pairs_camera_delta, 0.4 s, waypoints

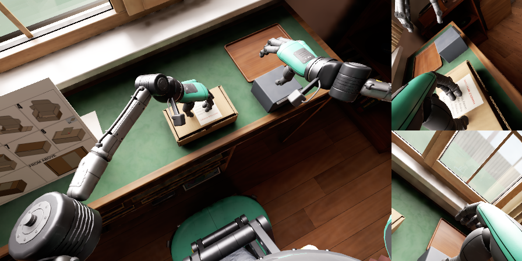R 218 -181 614, -15 1 99, -47 -88 -6, 76, tips 15 2 124, 21 92 125, 4 92 125, -13 93 122, -28 94 108. L 9 -64 687, 6 39 92, -88 45 -13, 37, tips 15 -21 124, 24 -73 125, 6 -73 125, -10 -40 66, -21 -39 60. Base. Camera 1476, -5 -36 -93

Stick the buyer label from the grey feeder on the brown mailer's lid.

R: position x=+1 y=+0 z=+1 rotation rx=-0.1 ry=+0.1 rz=+0.1 thumb thumb_x=+0 thumb_y=+0 thumb_z=+0 index index_x=+0 index_y=+0 index_z=+0 middle middle_x=+0 middle_y=-1 middle_z=+0 ring ring_x=+0 ring_y=+0 ring_z=+0 little little_x=+0 little_y=+0 little_z=-1 | L: position x=+0 y=-1 z=+0 rotation rx=-0.2 ry=+0.0 rz=+0.0 grip=+1 thumb thumb_x=+0 thumb_y=+0 thumb_z=+0 index index_x=+0 index_y=+0 index_z=+0 middle middle_x=+0 middle_y=+1 middle_z=+0 ring ring_x=+0 ring_y=+0 ring_z=+0 little little_x=+0 little_y=+0 little_z=+0 | base forward=+0 left=+0 turn_left=+0.0
